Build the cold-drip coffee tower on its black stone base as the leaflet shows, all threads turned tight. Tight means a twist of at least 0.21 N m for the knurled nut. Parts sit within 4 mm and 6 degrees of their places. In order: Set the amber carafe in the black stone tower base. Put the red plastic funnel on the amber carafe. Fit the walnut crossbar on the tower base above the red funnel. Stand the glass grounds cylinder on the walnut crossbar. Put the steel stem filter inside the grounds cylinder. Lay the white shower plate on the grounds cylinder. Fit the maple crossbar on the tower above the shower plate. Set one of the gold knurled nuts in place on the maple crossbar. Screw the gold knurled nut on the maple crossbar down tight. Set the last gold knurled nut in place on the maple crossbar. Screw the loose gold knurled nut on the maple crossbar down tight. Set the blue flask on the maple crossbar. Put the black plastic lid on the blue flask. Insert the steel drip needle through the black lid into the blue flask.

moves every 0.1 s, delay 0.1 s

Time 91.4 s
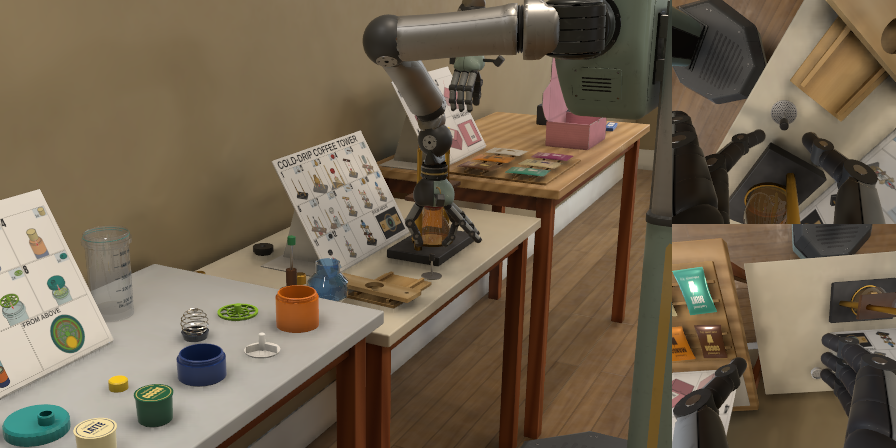C517 R592602872500600500450500413086t500447645i523551647m500551647r477551647e663507867 L558665758500600500400500499037t500528645i523399631m500473646r477398629e530547707

L500516499t500488500m500511500
L500509499t500488500m500511500
Lt500499500m500501500
Lt500495499i500500499m500507498r500502502
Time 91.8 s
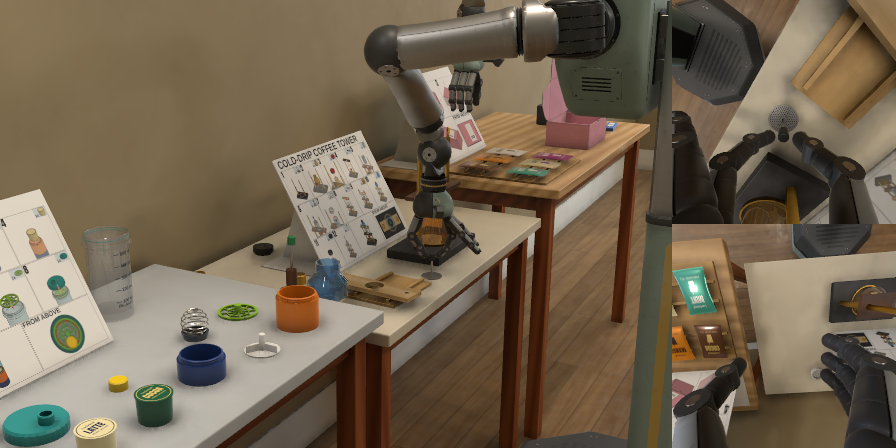C517 R592602872500600500450500413086t500447645i523551647m500551647r477551647e663507867 L558670758500600500400500499016t500518645i523399631m500483646r477398629e531550707

Lt500498500i500498498m500502500r500499500
Lt500495500m500504500
L500500499m500503501
Lt500498499i500497497m500503499r500501501
Lt500495497i500500499m500509496r500504503
Lt500491496i500503503m500514493r500506505
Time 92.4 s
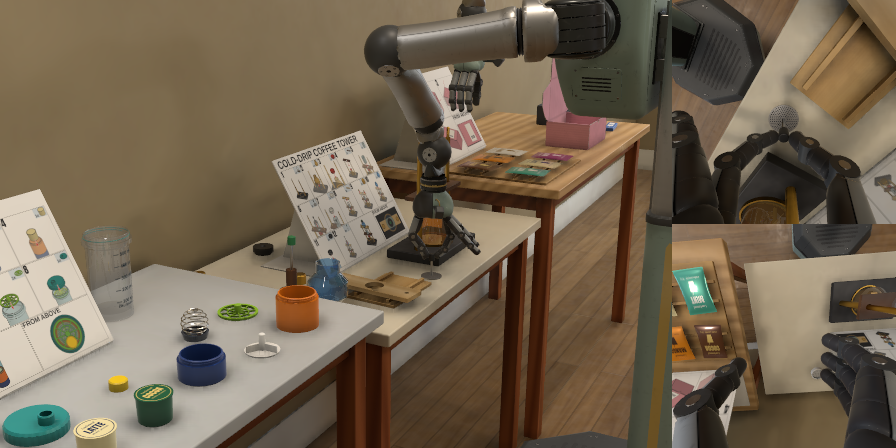C517 R592602872500600500450500413086t500447645i523551647m500551647r477551647e663507867 L558670758500600500400500499010t500515645i523400632m500487646r477397629e531550707

Li500506504m500514494r500506505
Lt500491496i500506504r500506505
Li500506504r500506505
L501497499i500507504r500507505
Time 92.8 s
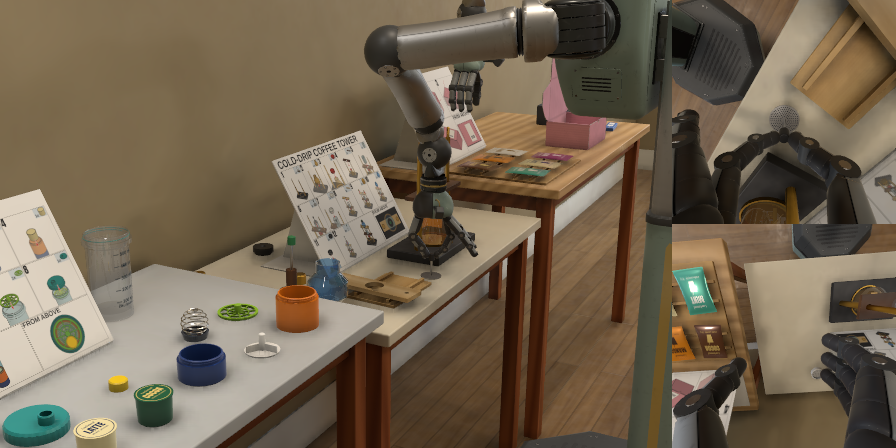C517 R592602872500600500450500413086t500447645i523551647m500551647r477551647e663507867 L558670758500600500400500499008t500514644i523407637m500488645r477404635e531550707

L501486499t500491497i500507504r500507505
L500472499i500507504
L500457499i500507504m500514494r500505503e496470494
Re496499499 L501446498i500507504e497462493
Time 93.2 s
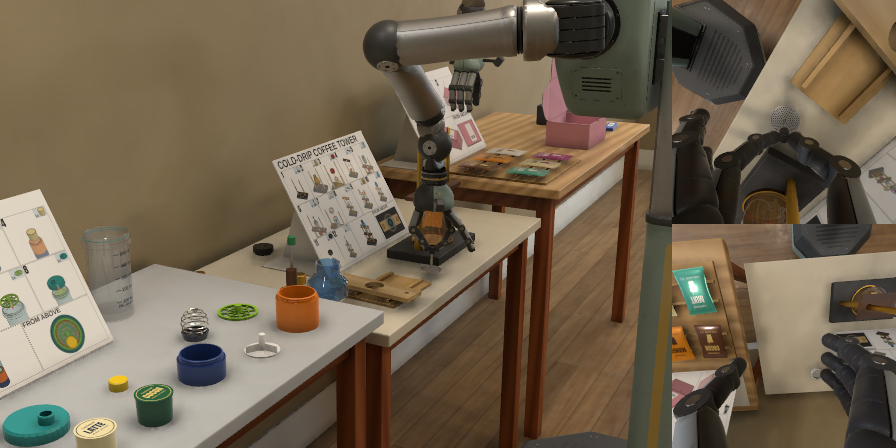C517 R592602872500600500450500413086t500447645i523551647m500551647r477551647e663507868 L558661758500600500400500500008t500513644i523415641m500488646r477411640e529542705

L501442498e498461490
L501440499i500504502r500503501e500460489
L500439500
L501441501r500503502
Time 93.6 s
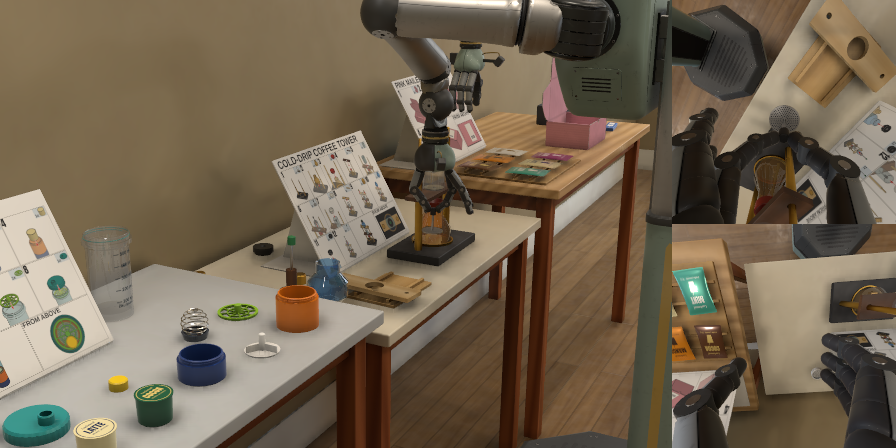C517 R592602872500600500450500413086t500447645i523551647m500551647r477551647e663507867 L558636758500600501400500500007t500513644i523421645m500488646r477416642e529524700

L501441504r500504502
L502440509e510462498
L503443515499499500500r500501500e517454507
L504446522r500501500e520455513
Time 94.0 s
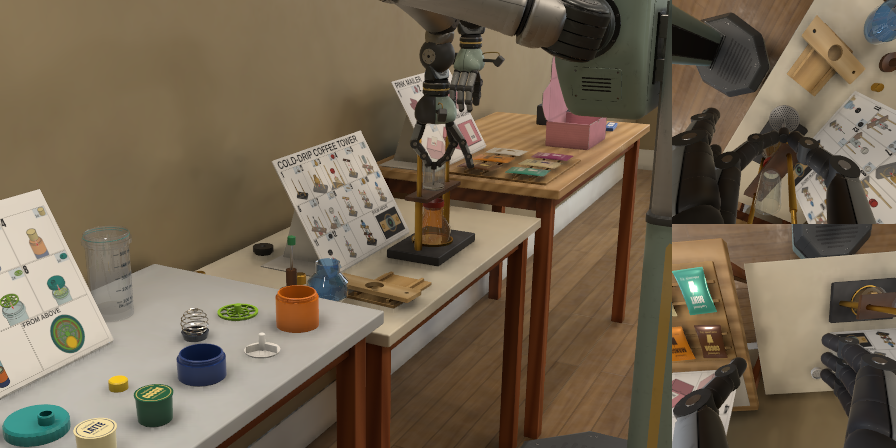C517 R592602872500600500450500413086t500447645i523551647m500551647r477551647e663507867 L559610761500600500400500500007t500513644i523422645m500488646r477420644e534506698

L505450531r500502501e520466519
L505455538500500500500e524469526
L505463545e528471535
L506472549500500501500e527481540
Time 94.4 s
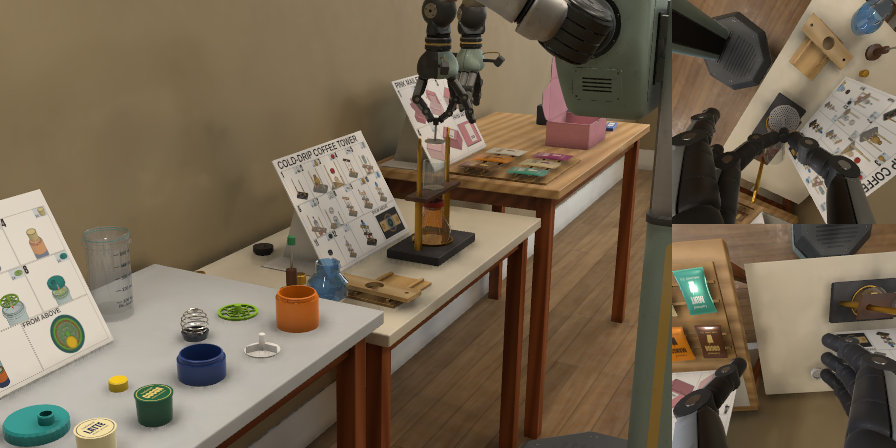C517 R592602872500600500450500413086t500447645i523551647m500551647r477551647e663507867 L561589776500600500400500500007t500513644i523422645m500488646r477422645e545491709

L507483551e525494545
L507497549e522505545
L505517541e516515541
L503534531
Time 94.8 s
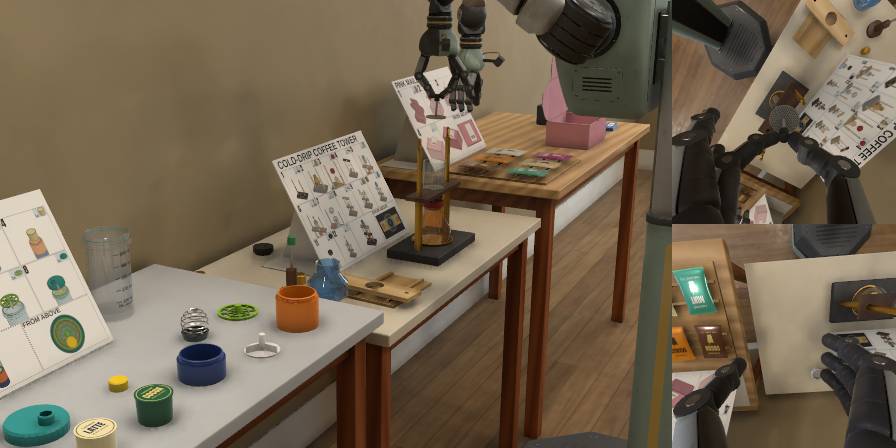C517 R592602872500600500450500413086t500447645i523551647m500551647r477551647e663507867 L564584798499600499400499500007t500513644i523422645m500488646r477422645e554492728

L501546519
L501550509
L501541502
L501527499
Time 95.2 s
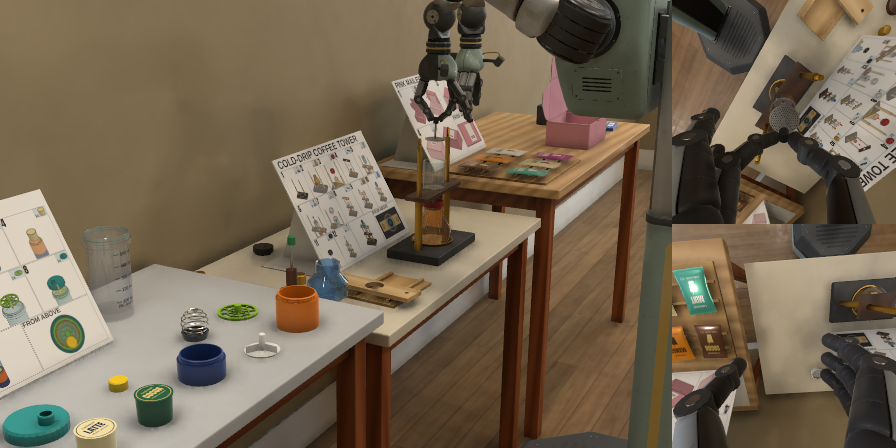C517 R592602872500600500450500413086t500447645i523551647m500551647r477551647e663507867 L565604806500600499400500500007t500513644i523422645m500488646r477422645e554505738

L501513499
hold
hold
L500499498
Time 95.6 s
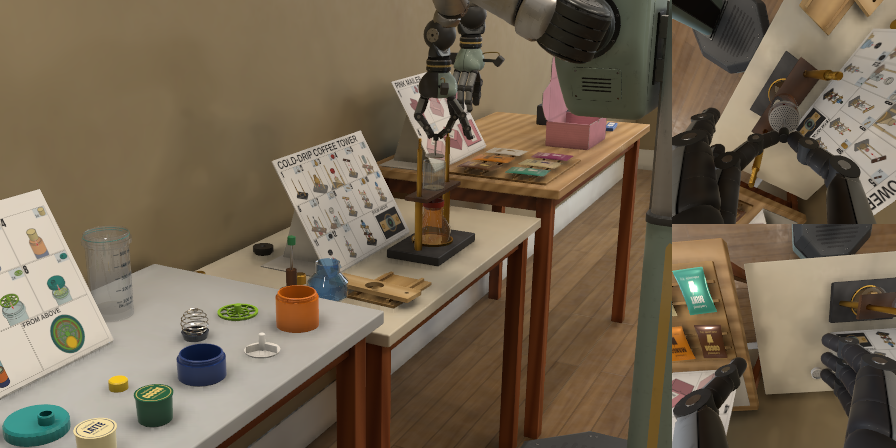C517 R592602872500600500450500413086t500447645i523551647m500551647r477551647e663507867 L565610807499600500400499499007t500513644i523422645m500488646r477422645e553507738

hold
hold
L500499498
L500499497
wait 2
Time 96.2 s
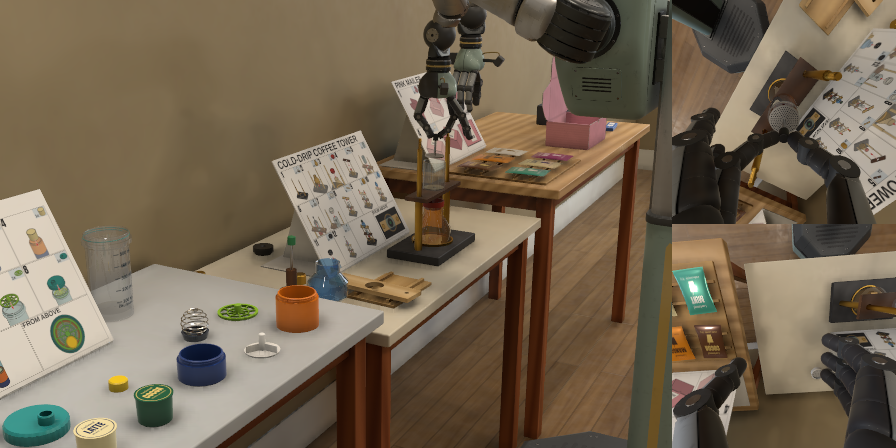C517 R592602872500600500450500413086t500447645i523551647m500551647r477551647e663507867 L564610806499600500400499499007t500513644i523422645m500488646r477422645e553507738

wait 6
L500502500500500499500
L499504501499500498500
L499507500499500498500
L500510499
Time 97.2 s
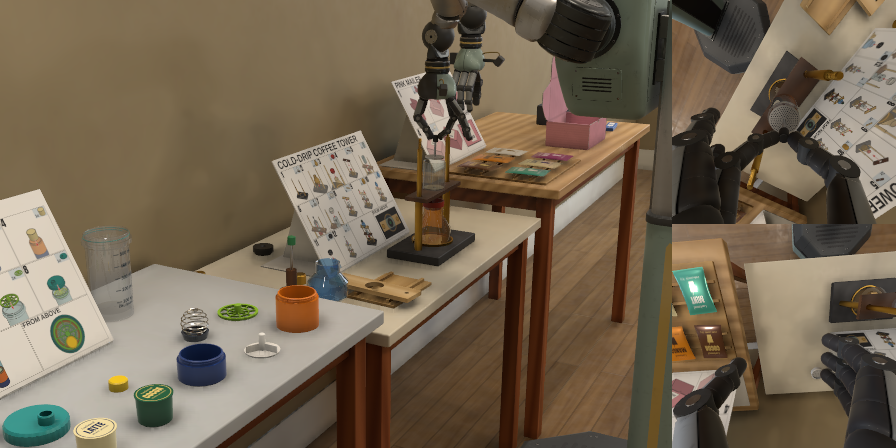C517 R592602872500600500450500413086t500447645i523551647m500551647r477551647e663507867 L564611807501600499400501499007t500513644i523422645m500488646r477422645e553509739

L501513499
L501514498
L501514498
L501513499
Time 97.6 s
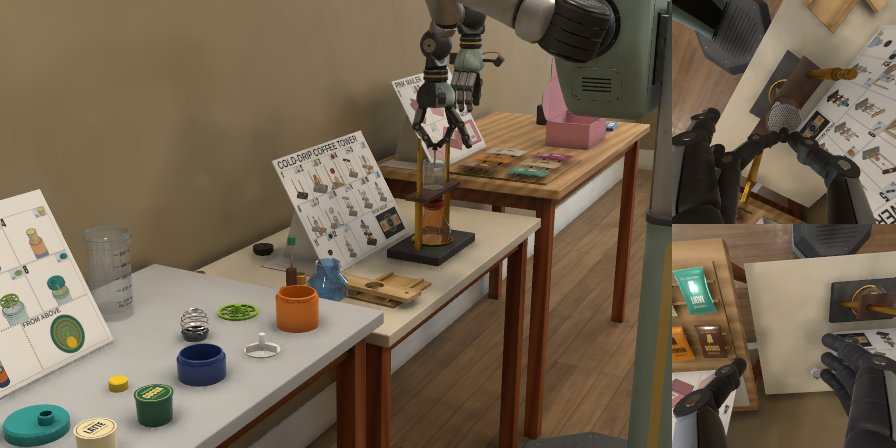C517 R592602872500600500450500413086t500447645i523551647m500551647r477551647e663507867 L564617807502600498400502499007t500513644i523422645m500488646r477422645e552513740

L500513499
L500513498
L501513498
L500511498
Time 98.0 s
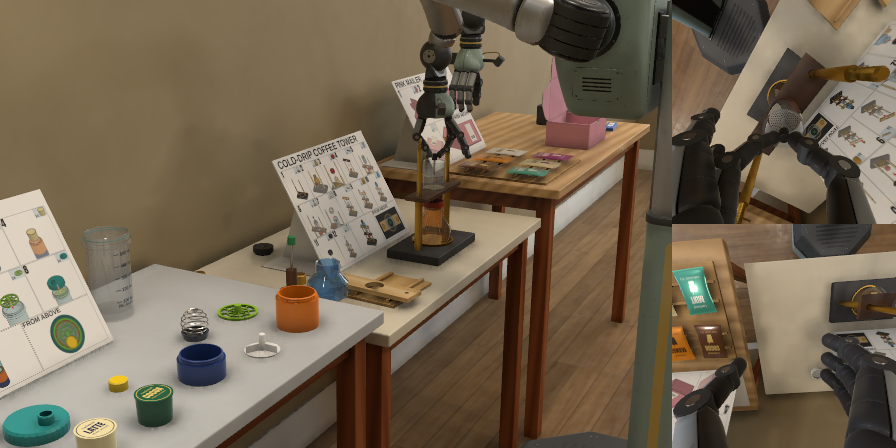C517 R592602872500600500450500413086t500447645i523551647m500551647r477551647e663507867 L564623807502600498400502499007t500513644i523422645m500488646r477422645e552517742

L500506499
hold
hold
L501499498
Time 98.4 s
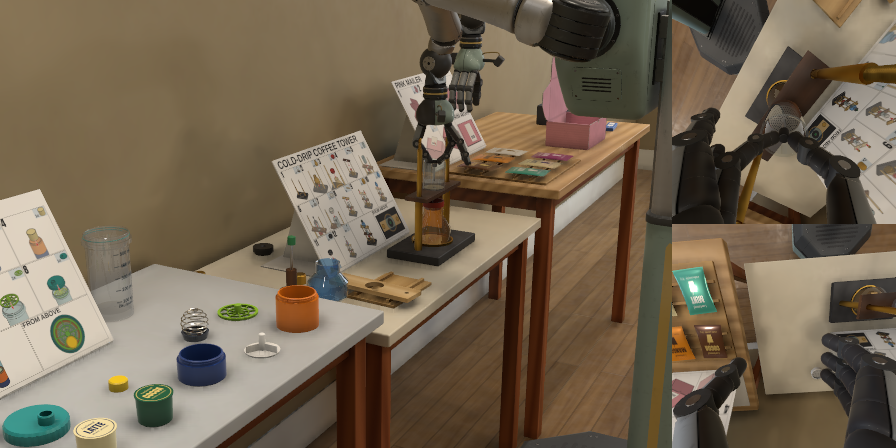C517 R592602872500600500450500413086t500447645i523551647m500551647r477551647e663507867 L564626807502600499400502499007t500513644i523422645m500488646r477422645e552518742

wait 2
R499487497500497500500 Lt500496498m500507497
R496476496500492500500 L500500499t500499500m500501500
R489474492500480500500 Lt500501500m500499500
R484480489500468500500 L501499498t500501500
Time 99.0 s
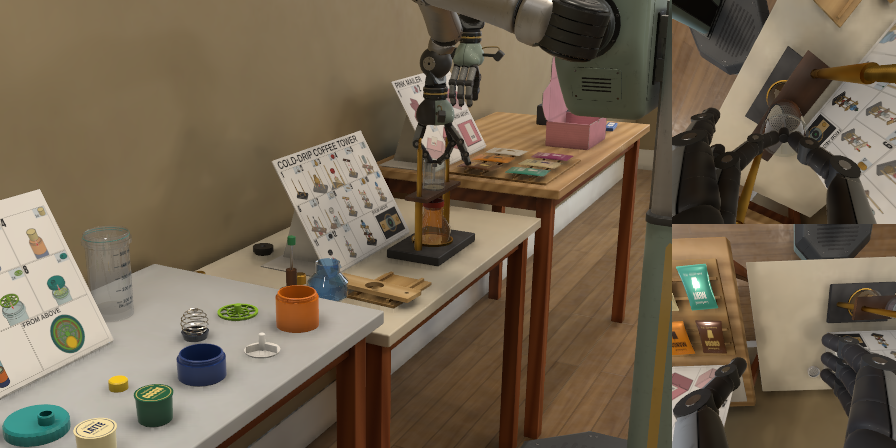C517 R591596871500600500459500409086t500447645i523551647m500551647r477551647e661503866 L564626807502600499400502499009t500514644i523422645m500487646r477422645e552518742

R479486487500462500500e477485489 L500498498t500501500m500499500
R478492486500459500500e475486488 L500498498t500502500m500499500
R478495486500458500500e475489488 L500496499m500498500
R478497486500458500500e475497492 L501493499
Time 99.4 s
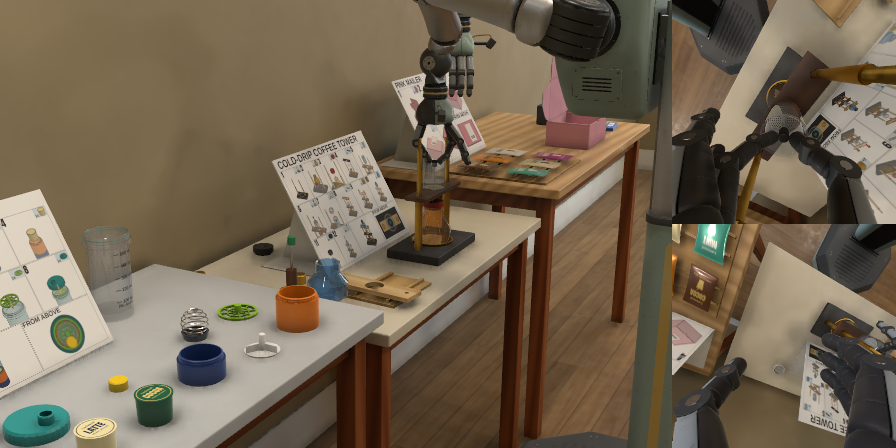C517 R581591866500600500517500402086t500447645i523551647m500551647r477551647e652497861 L564626807502600499400502499012t500515645i523422645m500486646r477422645e552518742

R478499486500458501500e476502494 L501482498t500502500i500497499m500499500r500497499
R479500486500458501500 L500471497i500487493r500486492
R478501486500458501500e475502491 L499460493i500483490m500499500r500486492
R478501485501458500500e475504491 L497453485t500501500i500484489r500487492
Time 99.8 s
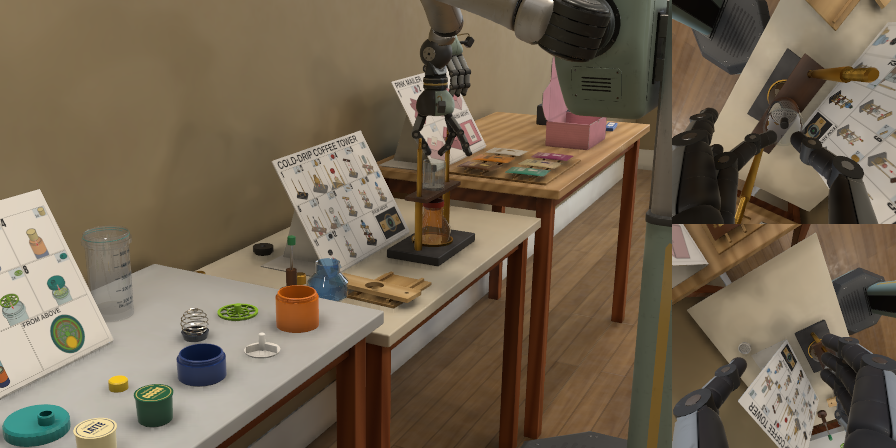C517 R571591860500600499573500432086t500447645i523551647m500551647r477551647e642497857 L564616807502600499400502499015t500517645i523415642m500485646r477415642e552510739

R478503485501458500500 L492456470i500487490r500488491
R477504485500457501500e475505490 L487464456r500490492
R478507485500457501500e476507491 L484474447t500501500i500494495r500492493
R478509486500458501500e476511492 L483481444500500500500
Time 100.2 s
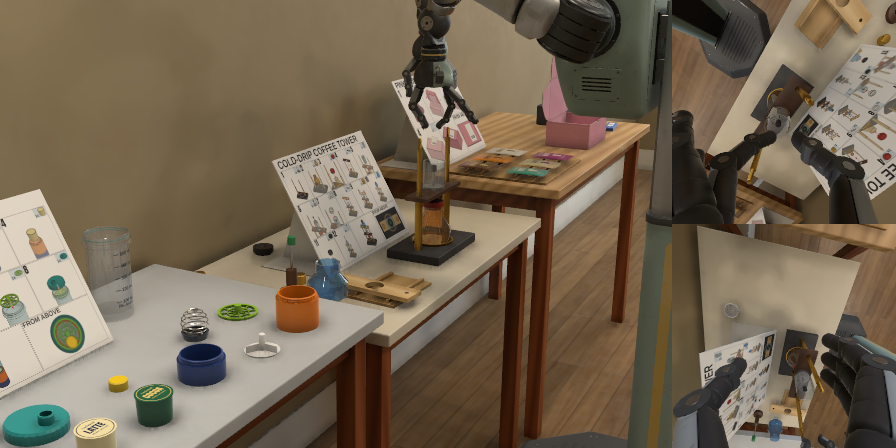C517 R561593854500600500599500490086t500447645i523551647m500551647r477551647e632499853 L559599792501600499400501500016t500518645i523400631m500484646r477401632e545499720

R479514487500460500500e475513491 L483486442
R482519488500464500500e477518493 L483490442
R489522492500476501500e482519497 L483493441
R495520496500488501500 L483494441
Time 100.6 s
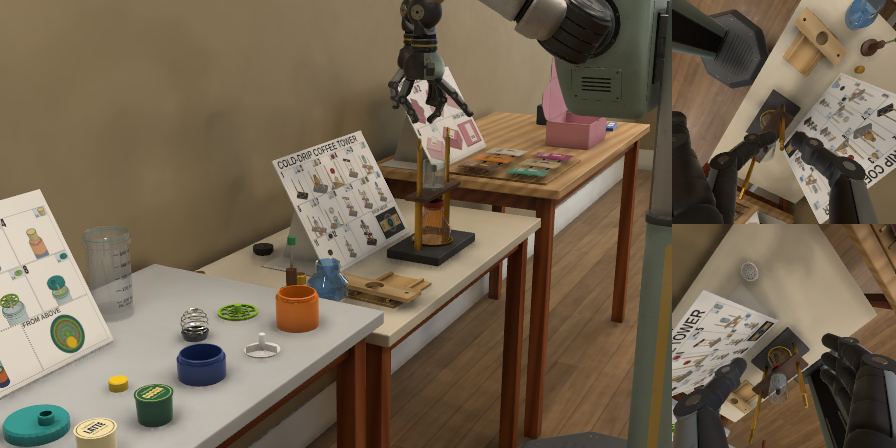C517 R552600849501600500589500545086t500447645i523551647m500551647r477551647e623505851 L551593767501600500400501500017t500518645i523398629m500484646r477398629e539495695

R499511498 L484496442
L484497442500500500500e500505443
L484498443e504506443
L483500442e507510443
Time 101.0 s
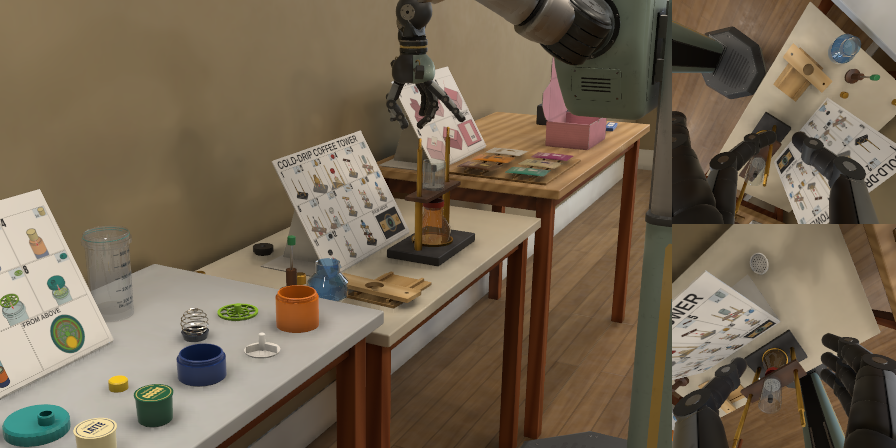C517 R551605849500600500586500550086t500447645i523551647m500551647r477551647e622507851 L543592742501600501400501500017t500518645i523398629m500484646r477398629e539497667

L483503442e510515445
L484505443e512519448
L485510448e512523453
L487516454e511525461
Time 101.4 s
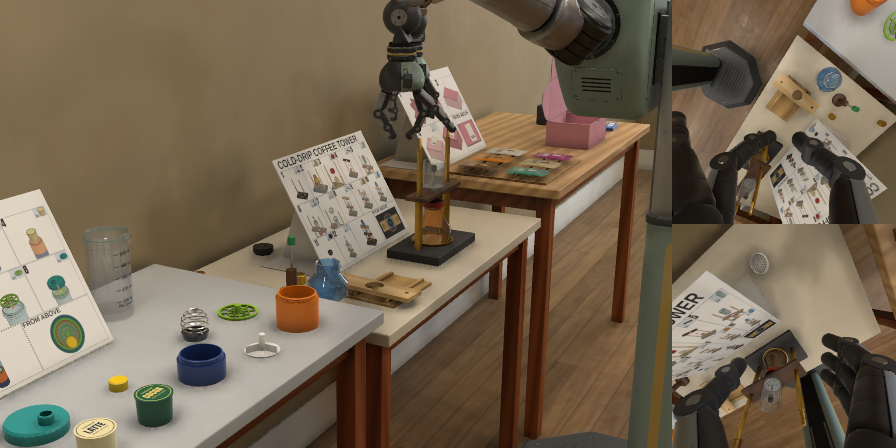C517 R551604849500600500586500550086t500447645i523551647m500551647r477551647e622507851 L535594717501600501400501500017t500518645i523398629m500484646r477398629e544506643

L492519470e506519478
L496518486
L499510497
L501503500
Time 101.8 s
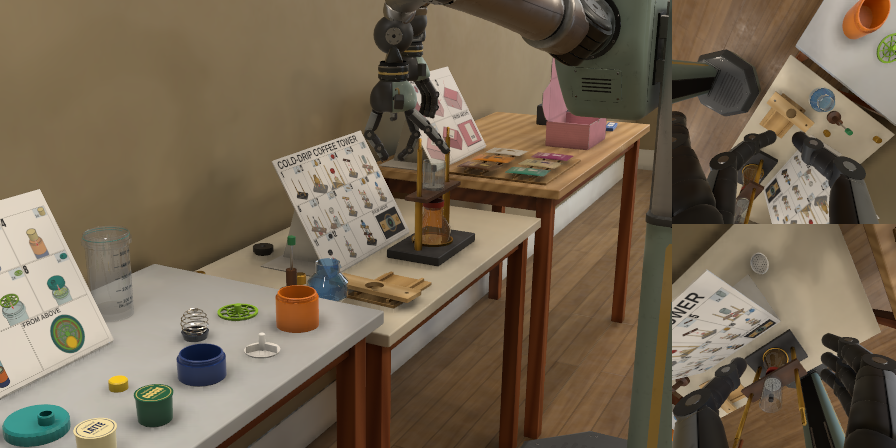C517 R551604848500600500586500550086t500447645i523551647m500551647r477551647e622507851 L532602705501600500400501499017t500518645i523398629m500484646r477398629e546512636

hold
hold
hold
hold
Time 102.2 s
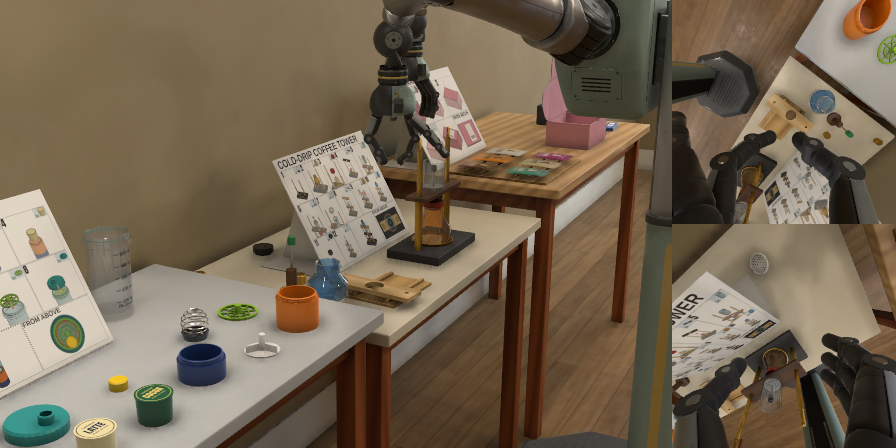C517 R551605849500600500586500550086t500447645i523551647m500551647r477551647e622507851 L532602705500600500400500499017t500518645i523398629m500484646r477398629e546512636

R502500501 L502499502
L502498503
hold
hold
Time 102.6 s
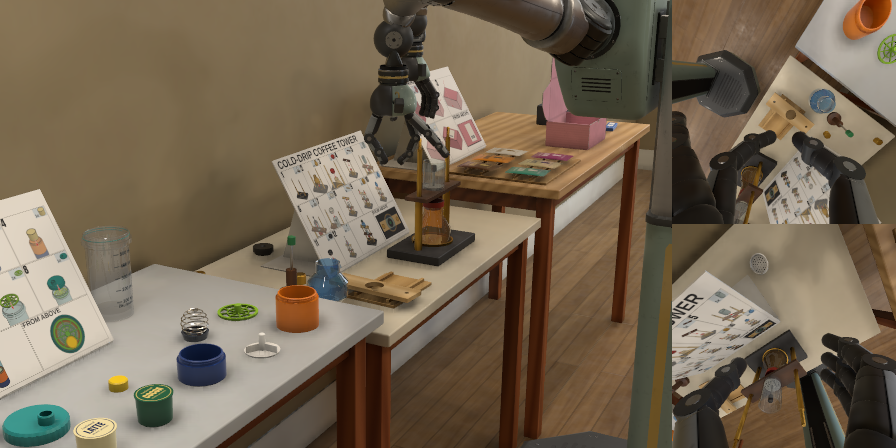C517 R551605849500600500586500550086t500447645i523551647m500551647r477551647e623507851 L532602706500600500400500499017t500518645i523398629m500484646r477398629e546512636

R502499500
hold
B502500500
B508499500
B518497500
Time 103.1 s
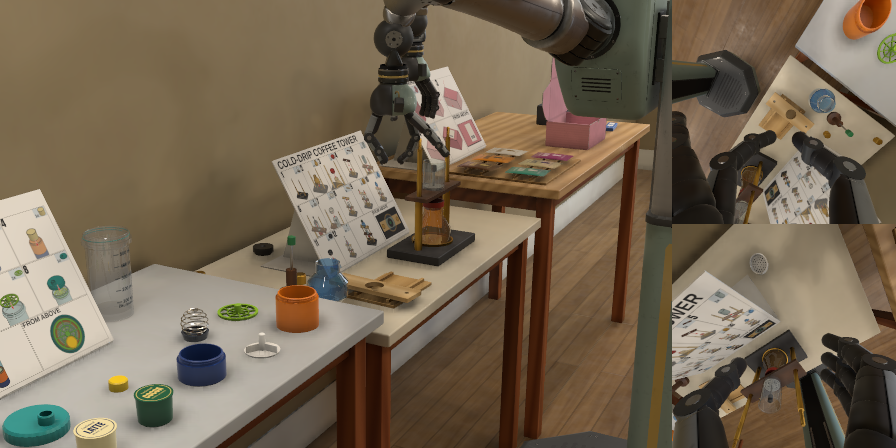C517 R551604849500600500586500550086t500447645i523551647m500551647r477551647e622507852 L531602706500600500400500499017t500518645i523398629m500484646r477398629e545512637

L500500502500500500500 B529495500
B538494500
L498501503 B544493500
B547492500
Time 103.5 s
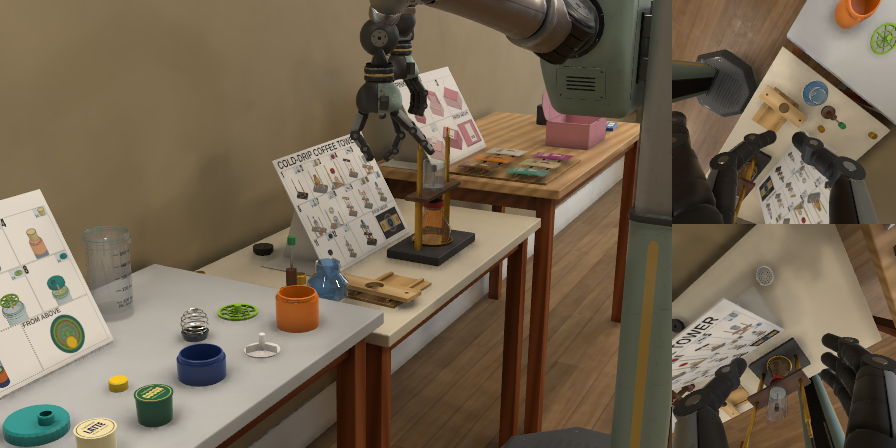C517 R540605858500600500586500550086t500447645i523551647m500551647r477551647e609507861 L520602715500600500400500499017t500518645i523398629m500484646r477398629e532512647

B547492500
B545493500
B540494500
B533494500
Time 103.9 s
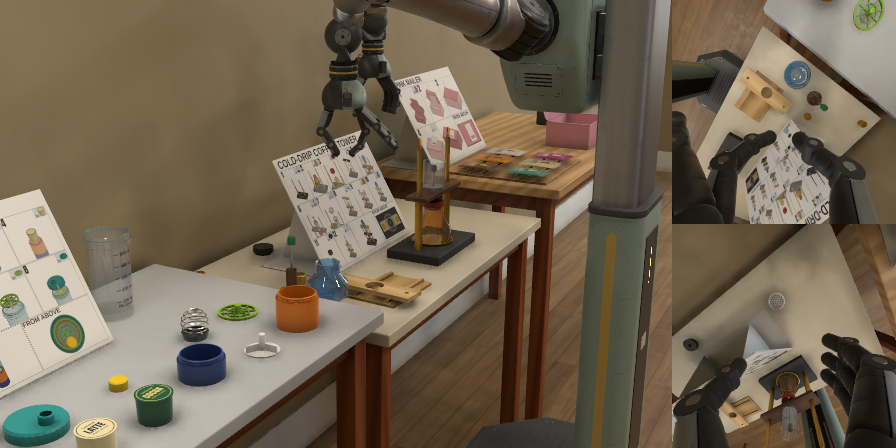C517 R524605871500600500586500550086t500447645i523551647m500551647r477551647e594507874 L504602728500600500400500499017t500518645i523398629m500484646r477398629e517512659

B525496500
B515498500
hold
hold
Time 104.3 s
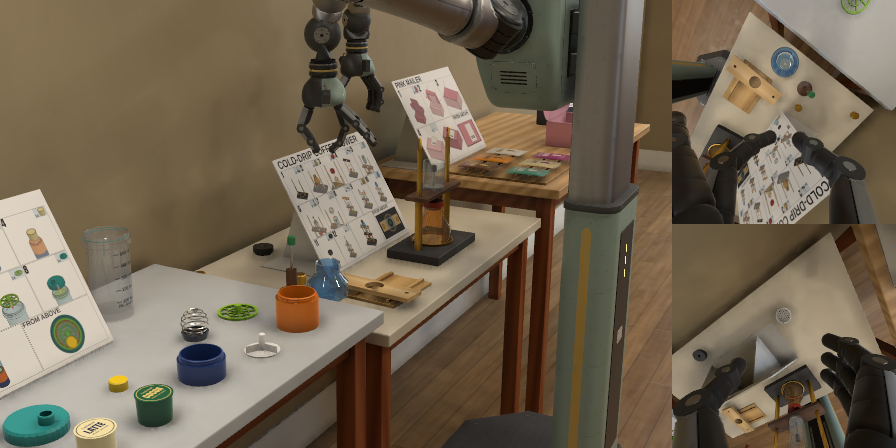C517 R516605877500600500586500550086t500447645i523551647m500551647r477551647e588506879 L496602734500600500400500499017t500518645i523398629m500484646r477398629e511512664

hold
hold
hold
hold
